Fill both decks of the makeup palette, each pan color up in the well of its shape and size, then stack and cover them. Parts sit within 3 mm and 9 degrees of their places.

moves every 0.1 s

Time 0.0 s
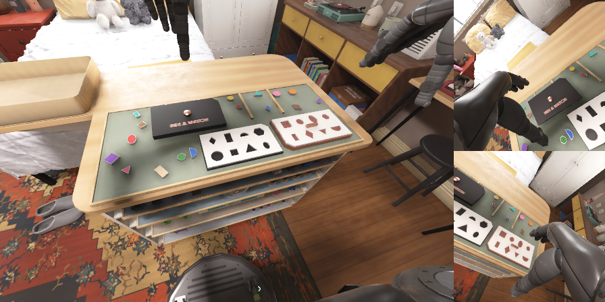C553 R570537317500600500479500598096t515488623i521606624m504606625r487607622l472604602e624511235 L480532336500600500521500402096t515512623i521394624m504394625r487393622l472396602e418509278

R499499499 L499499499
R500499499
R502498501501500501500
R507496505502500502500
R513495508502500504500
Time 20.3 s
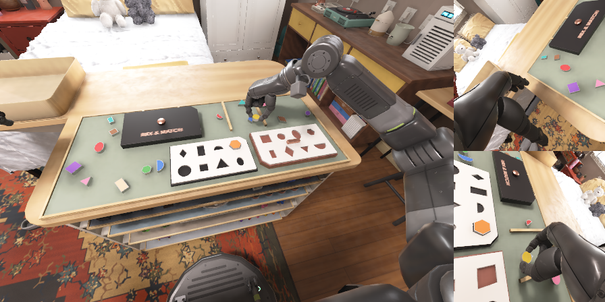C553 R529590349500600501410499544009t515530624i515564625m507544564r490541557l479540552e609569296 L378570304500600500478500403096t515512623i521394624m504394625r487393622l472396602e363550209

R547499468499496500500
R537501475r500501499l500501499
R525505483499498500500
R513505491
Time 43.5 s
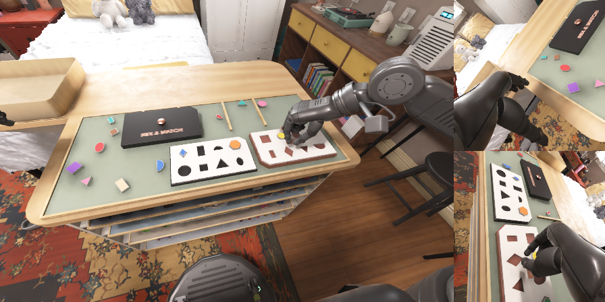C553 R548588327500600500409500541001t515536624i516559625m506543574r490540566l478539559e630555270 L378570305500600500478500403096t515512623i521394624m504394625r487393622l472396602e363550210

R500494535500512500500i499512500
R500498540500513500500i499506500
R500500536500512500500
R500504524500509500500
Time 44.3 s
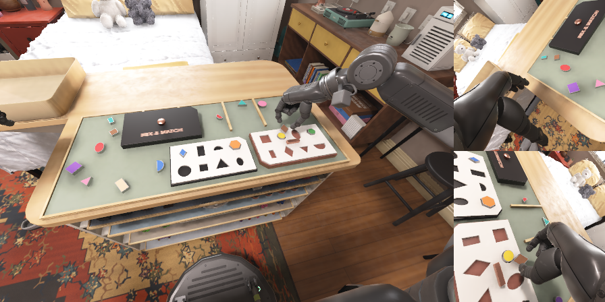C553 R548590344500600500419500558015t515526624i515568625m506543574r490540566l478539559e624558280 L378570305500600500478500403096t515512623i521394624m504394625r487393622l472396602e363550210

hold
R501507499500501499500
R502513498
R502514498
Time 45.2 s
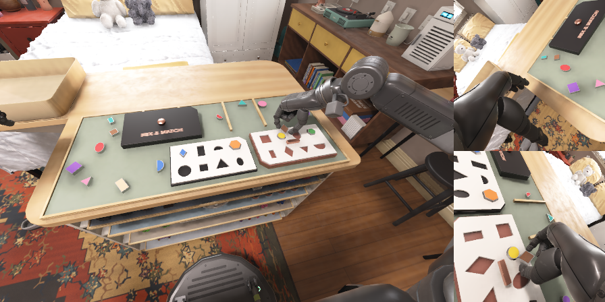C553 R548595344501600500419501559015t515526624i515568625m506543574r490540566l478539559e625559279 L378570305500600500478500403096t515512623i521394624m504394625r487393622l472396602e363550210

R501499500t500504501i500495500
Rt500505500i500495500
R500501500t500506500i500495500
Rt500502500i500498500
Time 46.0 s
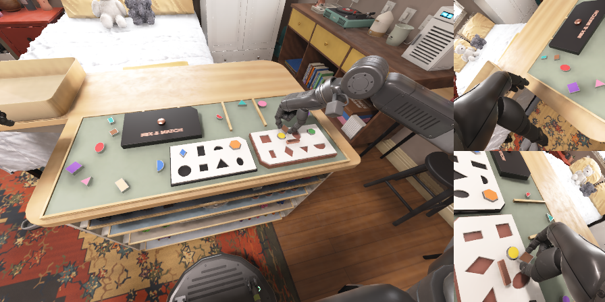C553 R548595344501600500419501559009t515529624i515562625m506543571r490540564l479540557e624559279 L378570305500600500478500403096t515512623i521394624m504394625r487393622l472396602e363550210

R501498499m500500497r500500497l501500498
R501491498m500500497r500500497l500500498
R500482494500498500500
R500479480500493500500m500500497r500500497l500500498
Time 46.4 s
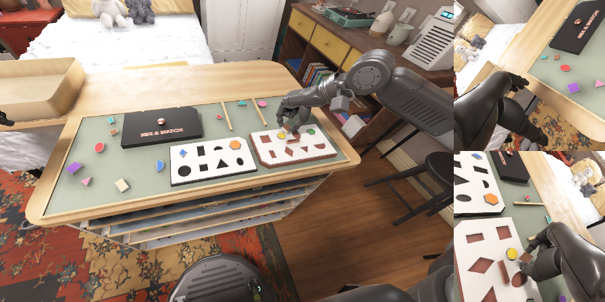C553 R548591342501600500418501557008t515530624i515563625m506544568r491540561l479540555e624559279 L378570304500600500478500403096t515512623i521394624m504394625r487393622l472396602e363550210

R500482466500488500500
R501492458500485500500m500500497r500501497l500501498
R501501459500485500500
R501509470500489500500m500501497r499501498l500501498
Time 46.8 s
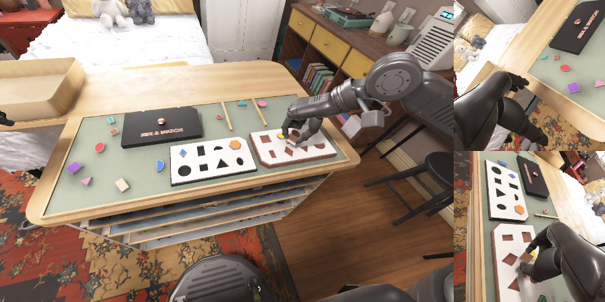C553 R548589326501600501408501540009t515530624i515563625m506544565r491541557l479541552e629556272 L378570305500600500478500403096t515512623i521394624m504394625r487393622l472396602e363550210

R500513483499494501500
R500510494499497501500
Rr500502499l500501499
hold
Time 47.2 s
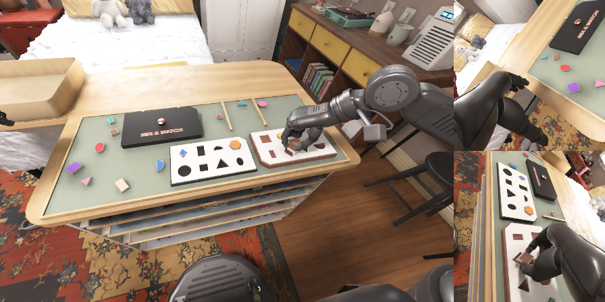C553 R548592324500600500407500536009t515530624i515563625m506545563r490542556l478542551e630556268 L378570305500600500478500403096t515512623i521394624m504394625r487393622l472396602e363550210

hold
R500502499
R499505499499501500500
R500506500
R500504500500500500500
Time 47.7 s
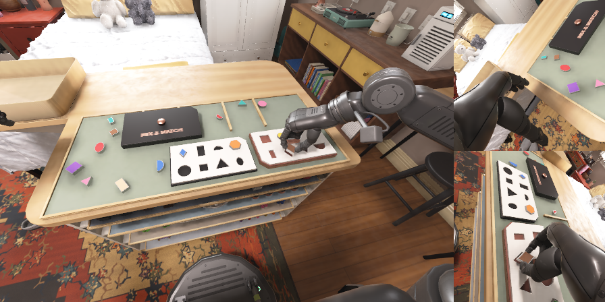C553 R548594324500600499407501537009t515530624i515563625m506545563r490543556l478542551e630556269 L378570305500600500478500403096t515512623i521394624m504394625r487393622l472396602e363550210

R500502500
hold
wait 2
Li499500500m500507500r500502500
Li497500500m500533494r500520501l501508504
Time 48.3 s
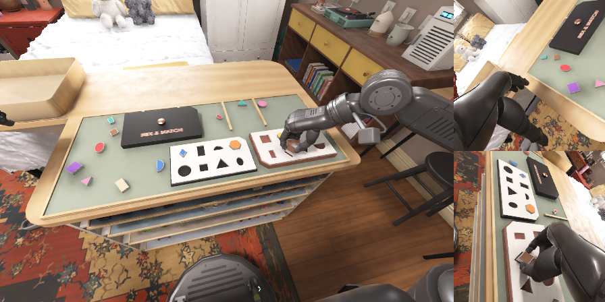C553 R548594324500600499407501537009t515530624i515563625m506545563r490543556l478542551e630556269 L378570305500600500478500403096t515512623i521394624m504396625r487394622l472396602e363550210

Li495500500m501555473r501552487l503537506
Lm502549457r502561457l507561486
Li497500500m502526462r502540448l506552460
Lr502512463l504525456
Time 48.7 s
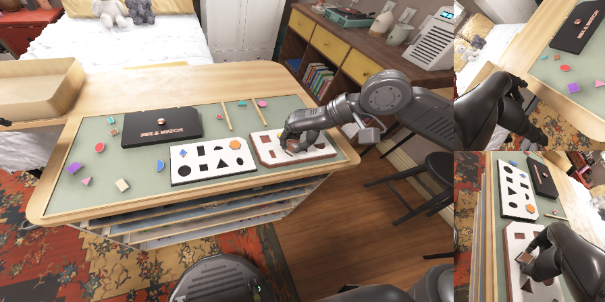C553 R548594324500600499407501537009t515530624i515563625m506545563r490543556l478542551e630556269 L378570305500600500478500403071t515512623i516396624m506455585r489459582l478458588e363550210

Lm500502493r501501488l500503472
Lm500500495r500500498l500500492
Rt501507498i501493498 L502499500t500498501i500507502m500500496r500500497l500499496
R501500499t500502500i500498500 L509499501500503500500t500492501i500512501
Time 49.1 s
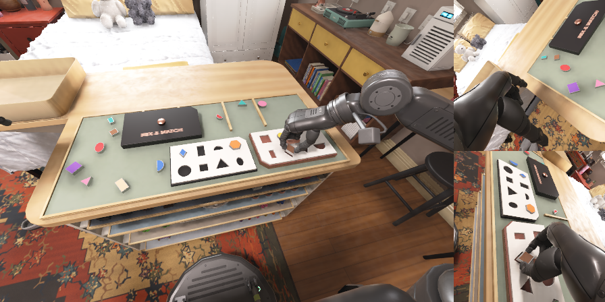C553 R548594324500600499407501537009t515530624i515563625m506545563r490543556l478542551e630556269 L378570305500600500478500403070t515512623i515397624m506456575r490460569l479462561e363550210

Rt500499500i500501500 L519500503500506500500t500488501i500515501
Rt500499500i500501500 L530505505500509500500t500487501i500511500
R500500500t500498500i500502500 L537512507500512500500i500511500
Rt500498500i500502500 L540523507500513500500i500512500
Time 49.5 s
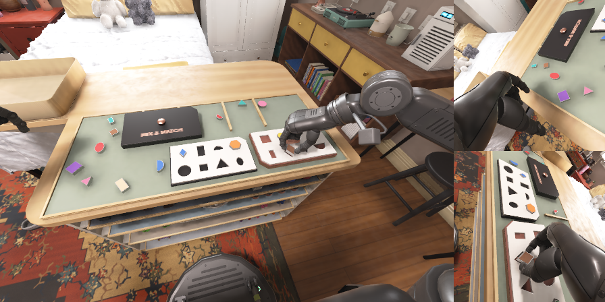C553 R548595324500600499407501537012t515528624i515565626m506545563r490543556l478542551e630556269 L389572307500600500466500406046t515497626i515414626m506457575r490460566l478461560e363550214

R500498500t500497500i500503500 L538533506500512500500t500497498i500511500
R500490500t500498500i500503500m500498503r500498503l500499501 L529539504500509500500t500492499i500505500
R502479500500501500500m500498504r500497503l501497503 L518539503500506499500t500489500i500504500
R507469504500503500500m500500506r500499505l500499504 L508532501t500488500
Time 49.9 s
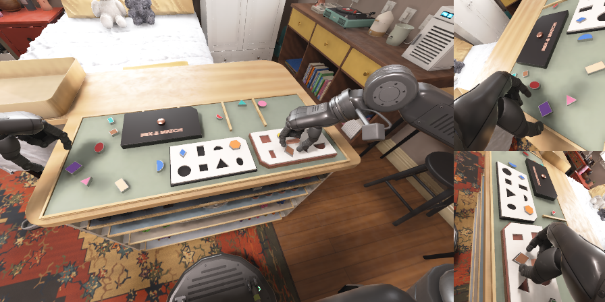C553 R548591324500600499407501537015t515525624i515568626m506543566r490541558l478540552e630556269 L401588309500600500453500412034t515489624i515424626m506457575r490460566l478461560e363553217

R515464509500505500500m500500506r500500504l500499503 L503522500501501500500t500497500i500506499
R527463515500509500500m500500503r500500503l501499505 L500511499t501484498i502519496m500500497r500500498l501500498
R538466522500513500500m500500502r500500502l501499504 L500503499t500498500i500499500m500500499r500499500l501500500
R545472526500516500500m500500502r500500502l501500504 Lt500491499i500504500r500500499
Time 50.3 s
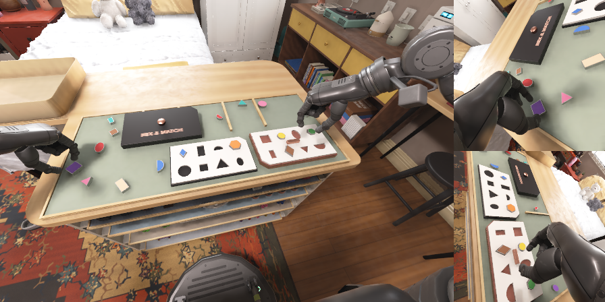C553 R559576330500600499413500548016t515525624i515569626m506543570r490540562l479539558e630553268 L402594309500600500452500412015t516477624i516436624m506457573r490460565l479461559e363554216

R549479529500517500500r500500502l500500502 Lt499504501i499490502m500500502r500500501l500500501
R550487529501517499500m500500502r500500502
R549493529501517499500m500501502r500500502
R543496526500516499500
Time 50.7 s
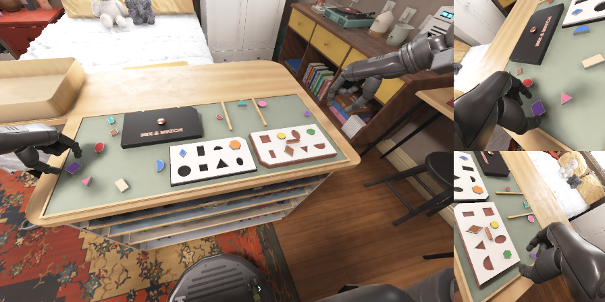C553 R579570343500600500427500568016t515525624i515569626m506543573r490540565l479539560e631552265 L402594309500600501452500412023t515480625i515427626m506457574r490460566l479461559e363554216

R537498522500514499500
R527499516501510499500
R519500511501507500500
R510499505
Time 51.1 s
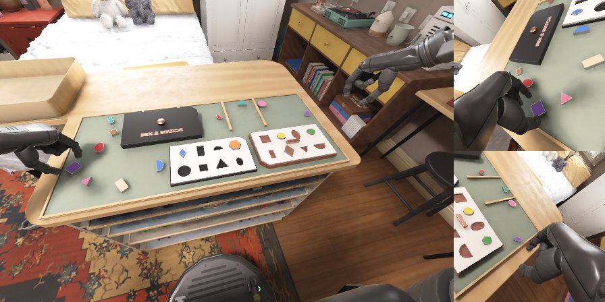C553 R592570350500600500439500579016t515525624i515569626m506543574r490540566l479539560e631552266 L402594309500600501452500412023t515480625i515426626m506457575r490460566l479461559e363554216

hold
R499499499500500499500
R499499499
hold
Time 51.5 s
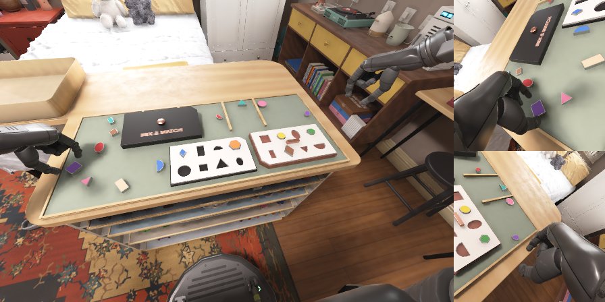C553 R593570351500600500440500580016t515525624i515569626m506543574r490540566l479539560e631552266 L402594309500600501452500412024t515480625i515426626m506457575r490460566l479461559e363554216

hold
hold
L499500499
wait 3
L500507500
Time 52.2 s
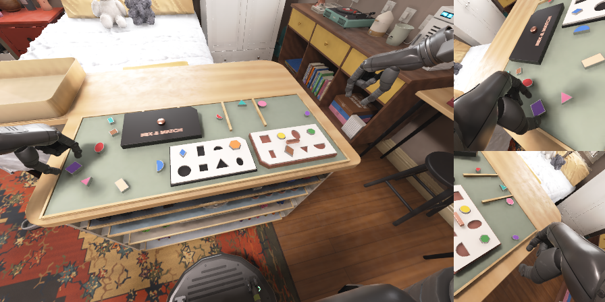C553 R593570351500600500440500580016t515525624i515569626m506543574r490540566l479539560e631552266 L402594309500600501452500412024t515480625i515426626m506457575r490460566l479461559e363554216

L499514499499500499500
L499515499
L499510499500500500500
L500505499
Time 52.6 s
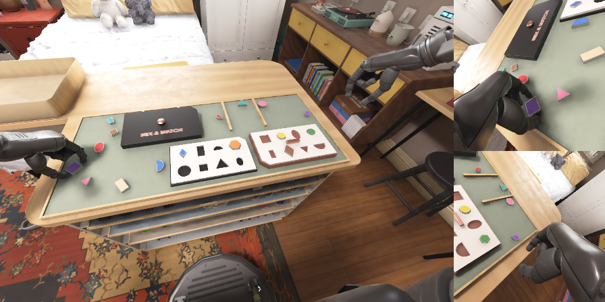C553 R593570351500600500440500580016t515525624i515569626m506543574r490540566l479539560e631552266 L402600309500600500452500412023t515480625i515426626m506457575r490460566l479461559e363555216

hold
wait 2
L500500499t500493500i500506500
L500499499
L500500499t500493500i500507500
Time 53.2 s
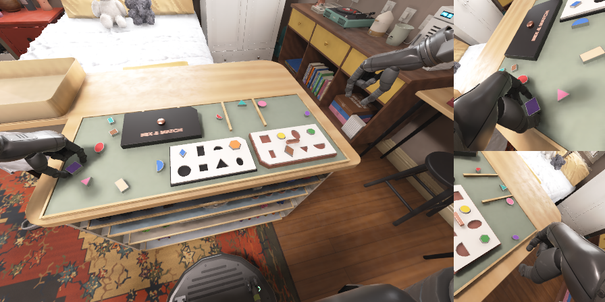C553 R593570351500600500440500580016t515525624i515569626m506543574r490540566l479539560e631552266 L402600309500600500452500412018t515476625i515428626m506457575r490460566l479461559e363555216

Lt500494499i500508499
L499501499t500495500i500508500
Lt500499499i500504499
Lt501495499i501508498m500500499r500500499l500500499
Lt501491498i502511497m500500497r500500497l500500497
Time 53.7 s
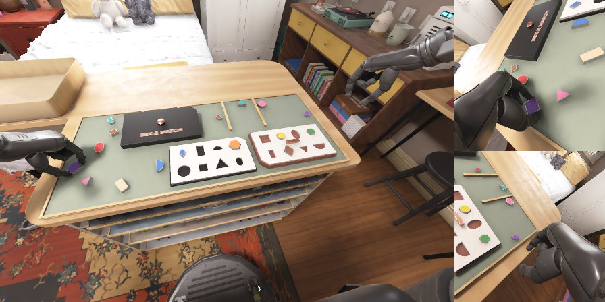C553 R592570351500600500440500580016t515525624i515569626m506543574r490540566l479539560e631552266 L402600309500600500452500412013t515473624i515432626m506457574r490460566l479461559e363555216

Lt501491498l501500497
L499498499m500500497r500500497
L501489499i501511497m500500497r500500497l501499498
L505477500500501500500m500500497l500500498
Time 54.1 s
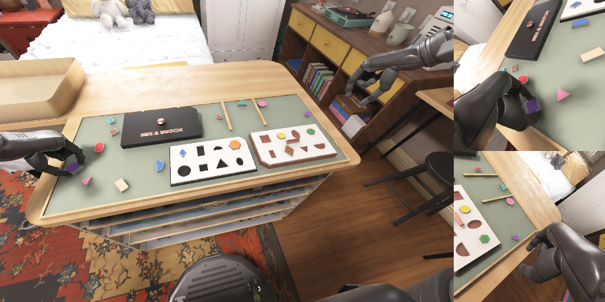C553 R593570351500600500440501580016t515525624i515569626m506543574r490540566l479539560e631552266 L402598309500600500452500412012t515472624i515433626m506456570r490460562l479461556e363555216

L518468503500505500500m500500497r500500497l500500498e500493513
L534466506500509500500i501509498m500500497r500500497l500500498e502492527
L549473510500513500500e504494538
Re501498499 L560482512500516500500m500500497r500499498l500499498
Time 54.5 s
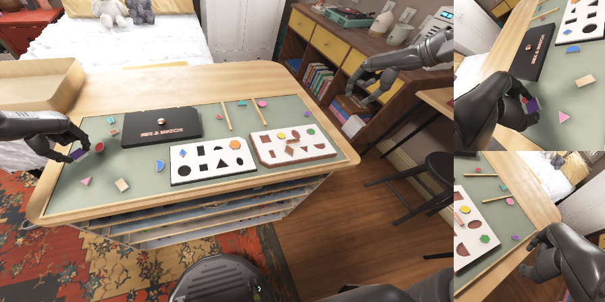C553 R593570351500600500440501580016t515525624i515569626m506543574r490540566l479539560e631552266 L415586312500600500442500418012t515473624i515433625m506456567r491460559l479460553e364552226

L566490513500517500500
L567496513500517500500
L567499512500517500500t500490498m500499498r499499499l500499499
L566499512500517499500
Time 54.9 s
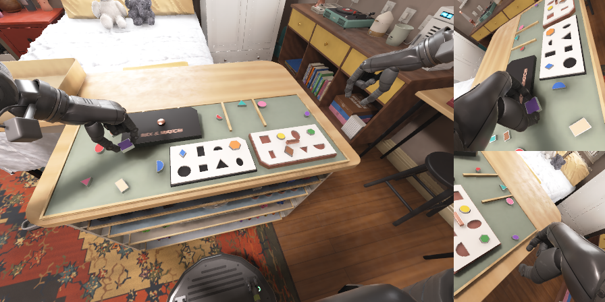C553 R592570351500600500440501580016t515525624i515569626m506543574r490540566l479539560e631552266 L443584317499600499424499435012t515472624i515433625m507456564r490459557l479459552e371552249

L566499512500518499500e532498554
L567499512500518499500t501491498r500499499e537497553
L566498512501517500500e542498550
L566499512501517499500e547500547
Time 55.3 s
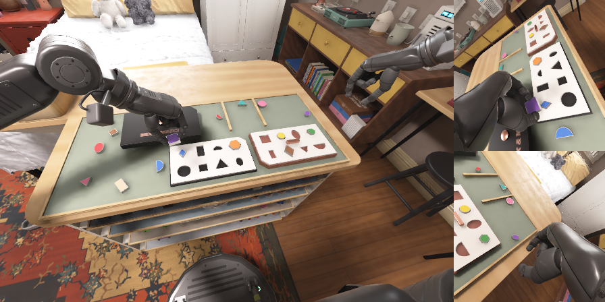C553 R592570350500600500440501580016t515525624i515569626m506543574r490540566l479539560e631552265 L471584322500600499410499457013t515472625i515433626m507455563r490458556l478459551e386551271

L559499511501516499500
L550500509500514499500
L538499506500510499500
L526499504501507499500
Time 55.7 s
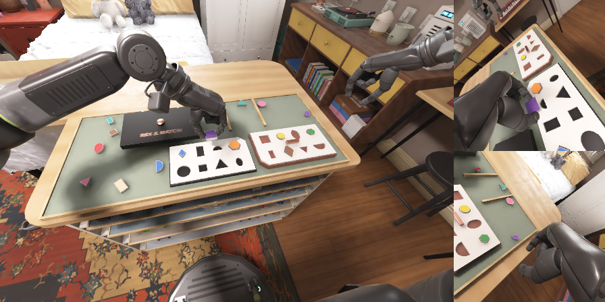C553 R592570350500600500440501580016t515525624i515569626m506543574r490540566l479539560e630552265 L493584327500600499403500476013t515472625i515433626m507455563r490458556l478459551e404552284

L513498502
L504498500
hold
L499499498
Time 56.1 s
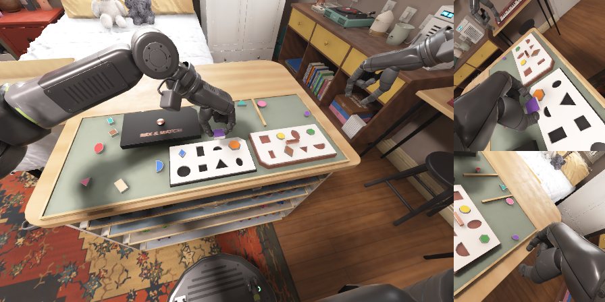C553 R592570350500600500440500580016t515525624i515569626m506543574r490540566l479539560e631552265 L496584328500600499402500479013t515472625i515433626m507455563r490458556l478459551e407552286

hold
B500497500
B500487500
B500474500
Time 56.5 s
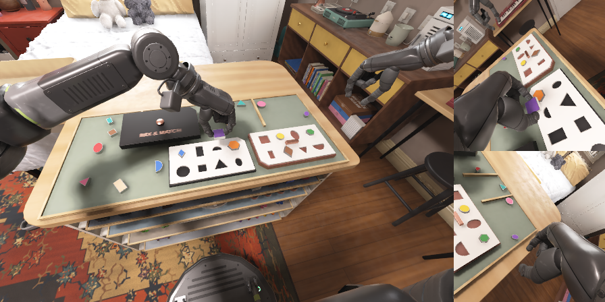C553 R593570350501600500440501580016t515525624i515569626m506543574r490540566l479539560e632552266 L497584327501600500402501479013t515472625i515433626m507455563r490458556l478459551e408552287

B500462501
B500454501
L502499500500500501500 B500450500
B500451500
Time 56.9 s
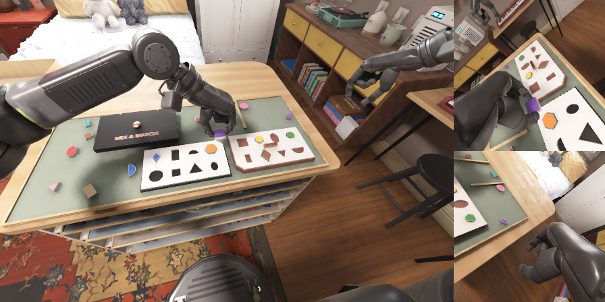C553 R592570350500600500440500580016t515525624i515569626m506543574r490540566l479539560e630552265 L497584327500600499402500479013t515472625i515433626m507455563r490458556l478459551e407552286

B500455500
B500464501
B500476500
B500489500
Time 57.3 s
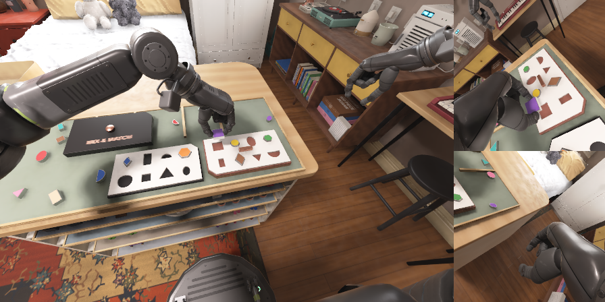C553 R591570350500600500440500580016t515525624i515569626m506543574r490540566l479539560e629552265 L495584327500600499402500479013t515472625i515433626m507455563r490458556l478459551e405552286

hold
hold
hold
hold
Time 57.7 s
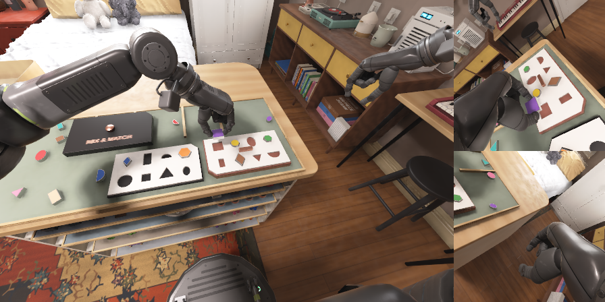C553 R592570350501600500440501580016t515525624i515569626m506543574r490540566l479539560e631552266 L496584328500600500402500479013t515472625i515433626m507455563r490458556l478459551e407552286

hold
R500499499
hold
hold
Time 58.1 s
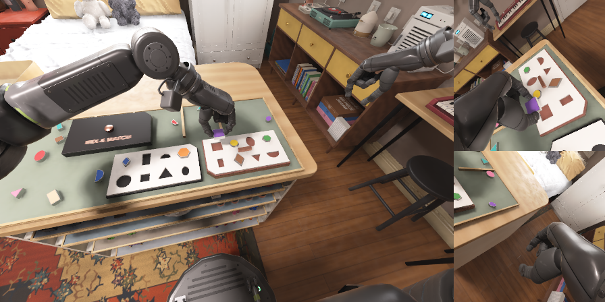C553 R592570350500600500440500580016t515525624i515569626m506543574r490540566l479539560e630552265 L496584327500600500402500479013t515472625i515433626m507455563r490458556l478459551e407552286

hold
hold
L499507498
L497514497
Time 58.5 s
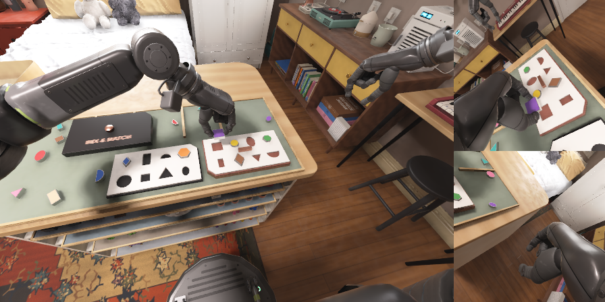C553 R592570350500600500440500580016t515525624i515569626m506543574r490540566l479539560e630552265 L496585327500600500402500479013t515472625i515433626m507455563r490458556l478459551e407552286

L497518498
L498516499
L499511498
L500503499501501500500
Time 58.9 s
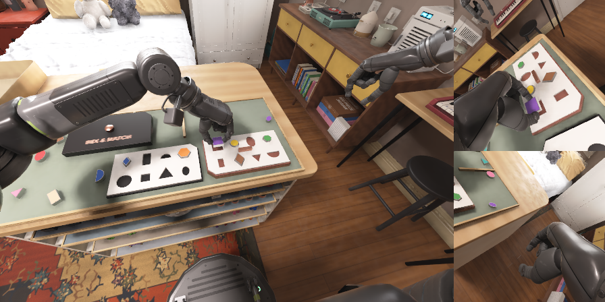C553 R592570350500600500440501580016t515525624i515569626m506543574r490540566l479539560e631552265 L496592327500600499402500479013t515472625i515433626m507455563r490458556l478459551e406556285

L500499499
hold
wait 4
L498498498
hold
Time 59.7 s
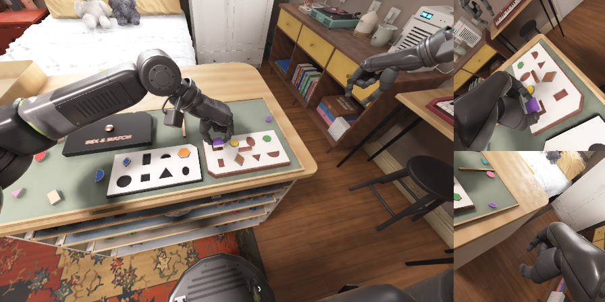C553 R592570350500600500440500580016t515525624i515569626m506543574r490540566l479539560e630552265 L496592327500600500402500480013t515472625i515433626m507455563r490458556l478459551e406556285

L499499499
hold
L500499499
L499501499
L499504499499500500500
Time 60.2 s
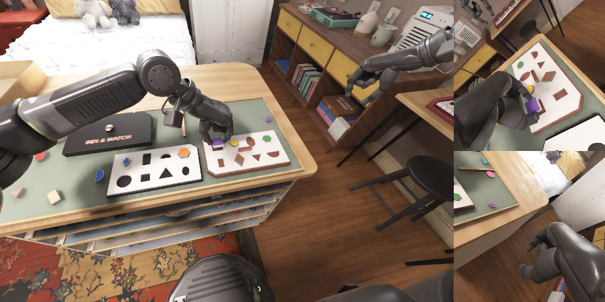C553 R592570350500600500440500580016t515525624i515569626m506543574r490540566l479539560e630552265 L496592327500600500402500480013t515472625i515433626m507455563r490458556l478459551e406557285

L499507499
L500505499
L500503499
hold
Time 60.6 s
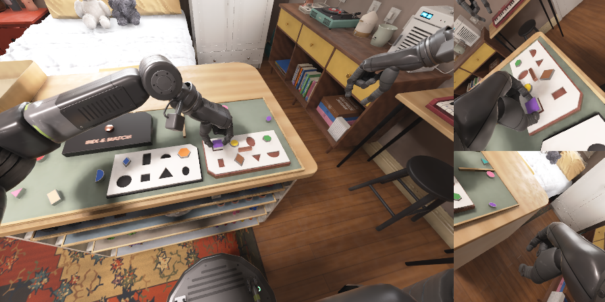C553 R592570350500600500440500580016t515525624i515569626m506543574r490540566l479539560e630552265 L496595327500600499402500480013t515472625i515433626m507455563r490458556l478459551e406558285

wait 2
Lt501495499i501505499
L499500499t500499500i500501500
Lt500501500i500499500
Lt500502500i500498500
Lt500502500i500498500
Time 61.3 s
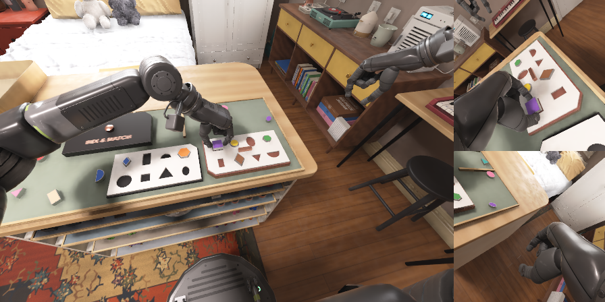C553 R592570350500600500440500580016t515525624i515569626m506543574r490540566l479539560e631552266 L496595327500600499402500480016t515475625i515431626m507455563r490458556l478459551e406558285

L499498499500499500500t500503500i500497500
L497491500500498500500t500504500i500495500m500501504r500500503l500501501
L494483503500496500500m500500506r500501504l500502505
L483483511500489500500i500499500m500500506r500503504
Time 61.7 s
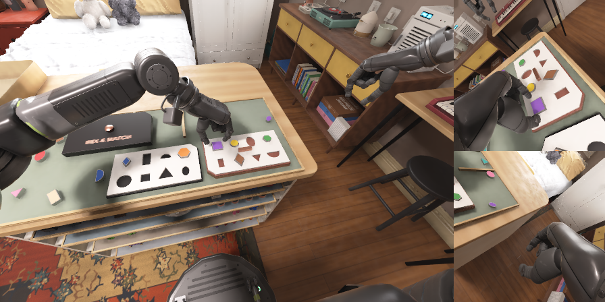C553 R592570350500600500440500580016t515525624i515569626m506543574r490540566l479539560e630552265 L494591328500600499403500475022t515478625i515427626m507456568r490459560l478460554e405557285

L470489520500481500500i500501500m500500506r500501505e484488491
L459495527500475500500m500501505r500500504l501500502e479489487
L454497532501471500500r500499503
L452499534501469500500m500500502r500500502l500500502
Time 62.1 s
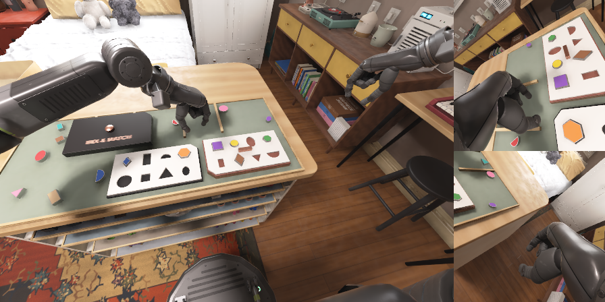C553 R592570350500600500440500580016t515525624i515569626m506543574r490540566l479539560e631552266 L477589341500600499419500441021t515479625i515428626m507457573r490459564l479461557e398553281

L453499534501469500500r500500502l500500502
L458502529500473501500
L466506523500478501500
L477511515501485501500
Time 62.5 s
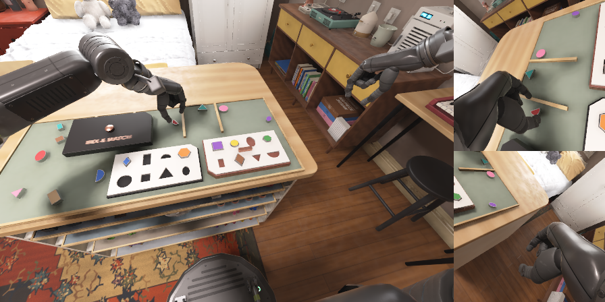C553 R592570350500600500440500580016t515525624i515569626m506543574r490540566l479539560e631552265 L461591353500600499446499416021t515479625i515428626m507457574r490459566l478461559e393552277

L488514507501492500500
L496510501l500500501
hold
hold
hold
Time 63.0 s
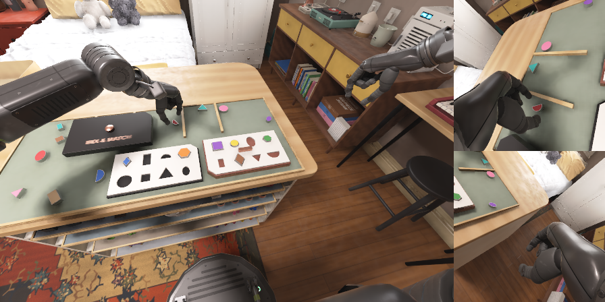C553 R592570350500600500440500580016t515525624i515569626m506543574r490540566l479539560e631552265 L459595354500600500449500414021t515479625i515428626m507457574r490459566l478461560e392554277

L499502499t500494500i500506500
L499505499500501501500
L499506499t500494500i500506500e500500500
L500506498501501500500t500494499i500505499l501500499
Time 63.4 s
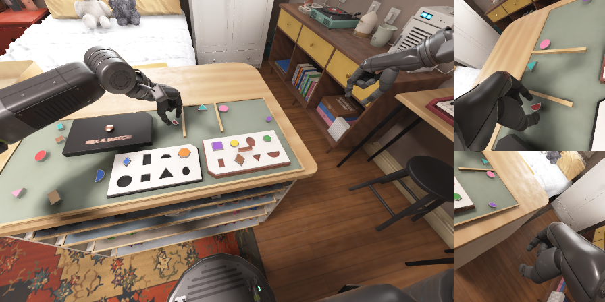C553 R592570350500600500440501580016t515525624i515569626m506543574r490540566l479539560e631552265 L459597354499600499449499414013t515473625i515433626m507457574r490459566l478461560e393554277

L500506499t500499500i500502500l501500500
L499507499
L499506499t500501500i500499500
L499504499
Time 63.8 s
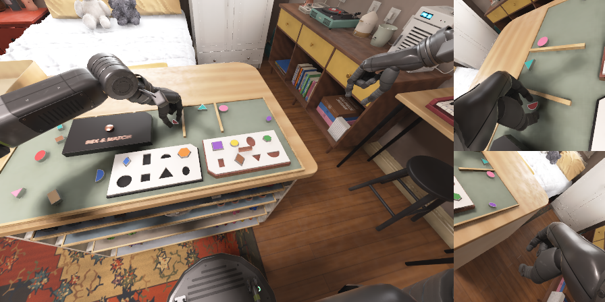C553 R592570350500600500440500580016t515525624i515569626m506543574r490540566l479539560e631552265 L459600354500600500448500414010t515471625i515435626m507457574r490459566l479461560e392555276

hold
hold
Lt500497500i500502500
L499499499t500495500i500504500
L499500499
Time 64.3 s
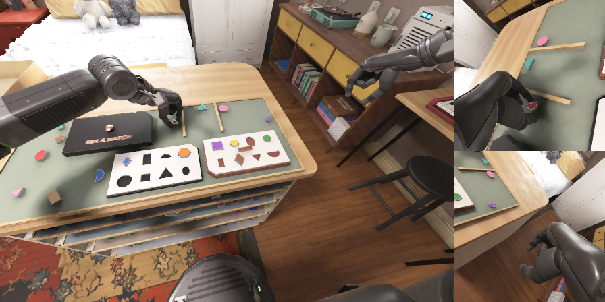C553 R592570350500600500440500580016t515525624i515569626m506543574r490540566l479539560e631552266 L459600354500600500448500414007t515469625i515437625m507456574r490459566l479461560e392556276

Lt500494500i500505500
Lt500495500i500505500
Lt500494500i501506500
Lt500494500i501507500
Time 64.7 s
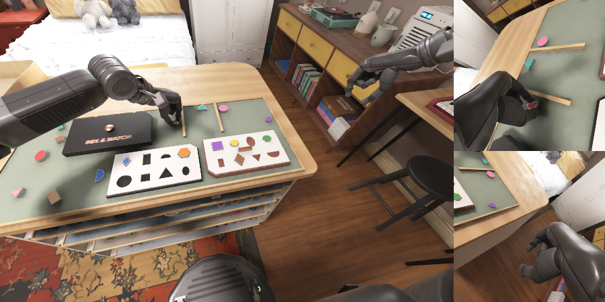C553 R592570350500600500440500580016t515525624i515569626m506543574r490540566l479539560e631552266 L459600354500600501448500414002t515465625i515439627m507456574r490459566l479461560e392556276

L499501498t500496498i501506498
Lt501492496i502510496m500500497r500500498l500500498
L499499498t501491496i502511495r500500497
L499491497500503500500t501491497m500500497l501500497
